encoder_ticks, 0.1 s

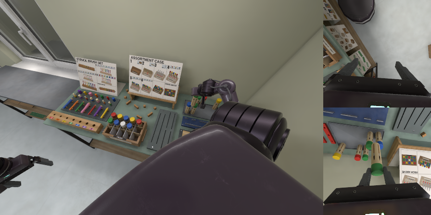R joints -27 23 51 116 -66 -57 82, 342 -562 1072, 41 -39 -82, 68 73 -1, 34. L joints 95 54 -113 86 -71 4 122, 510 342 1067, 0 0 -100, 0 100 0, 110. Torso joints 931. Base. Head -41 54. Camera 110 -48 1632, 44 -38 -81, -65 -76 0
1741,2315,2634,3371,1300,1396,2975,34,3132,2666,762,3027,1236,2098,3434,110,931,0,0,2048,1585,2666

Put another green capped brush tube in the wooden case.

1744,2289,2572,3434,1298,1364,2988,30,3132,2666,762,3027,1236,2098,3434,110,931,0,0,2048,1585,2666
